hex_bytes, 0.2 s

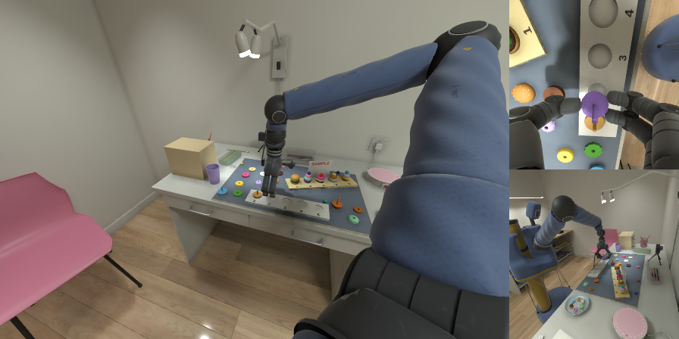R 74 473 600, -1 100 1, -31 1 -95, 34, tips 0 -30 158, 15 27 160, -15 27 160. Base. Head -37 31. Camera 535, 0 52 86, 100 0 0

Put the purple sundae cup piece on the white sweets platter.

810829858800800800CBA800800800800800800800800800800800800800800
